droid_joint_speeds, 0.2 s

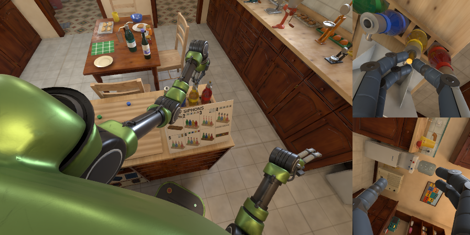R joints 9 -7 121 -34 -92 20, 513 -438 249, 64 -73 -24, 42 7 91, 80, tips 0 -49 145, 12 47 146, -12 48 146. L joints 0 46 67 11 -84 158, 745 205 271, -13 8 -99, 91 -39 -15, 2, tips 0 9 145, 12 -13 147, -12 -6 146. Torso joints 743. Base. Camera 96 31 885, 47 24 -85, 45 -89 0

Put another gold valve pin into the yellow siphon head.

[0.00, 0.00, 0.00, 0.00, 0.00, 0.00, 0.36, 0.000, 0.000, 0.000, 0.000, 0.000, 0.000, 0.000, 0.000, 0.000, 0.00, -0.03, -0.04, 0.00, 0.07, -0.02, 1.00, 0.000, 0.000, 0.000, 0.000, 0.000, 0.000, 0.000, 0.000, 0.000, 0.000, 0.000, 0.000, 0.00]
